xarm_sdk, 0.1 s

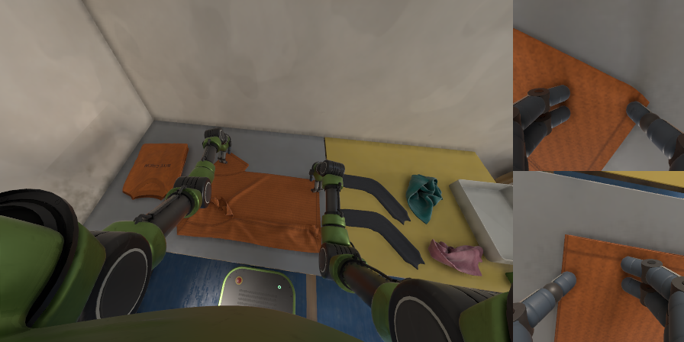R 617 -221 19, -3 -1 -100, -97 -25 4, 45, tips 0 -32 146, 12 31 147, -12 30 147. L 735 277 18, -4 1 -100, 98 -18 -4, 56, tips 0 37 145, 12 -37 147, -12 -36 146. Base. Head 8 56. Camera 105 10 854, 55 8 -83, 14 -99 0
right.set_servo_cartesian([617.1, -220.5, 18.6, 177.9, -0.1, -75.4])
right.set_gripper_position(303)
right.move_thumb(0.0, -31.5, 145.6)
right.move_index(11.5, 30.6, 146.6)
right.move_middle(-11.5, 30.5, 146.9)
left.set_servo_cartesian([735.3, 276.9, 18.2, -177.9, -0.2, 79.7])
left.set_gripper_position(378)
left.move_thumb(0.0, 37.0, 145.0)
left.move_index(11.5, -36.5, 146.5)
left.move_middle(-11.5, -35.8, 146.4)
base.move(0.0, 0.0, 0.0)
head.move(8.1, 56.0)

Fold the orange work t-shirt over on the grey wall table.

right.set_servo_cartesian([616.8, -220.6, 15.1, 177.8, -0.1, -75.4])
right.set_gripper_position(306)
right.move_thumb(0.0, -31.5, 145.7)
right.move_index(11.5, 30.8, 146.6)
left.set_servo_cartesian([734.3, 276.8, 15.4, -177.8, -0.2, 79.7])
left.set_gripper_position(384)
left.move_thumb(0.0, 37.0, 145.1)
left.move_index(11.5, -37.1, 147.2)
left.move_middle(-11.5, -36.0, 146.4)
base.move(-0.1, 0.0, 0.0)
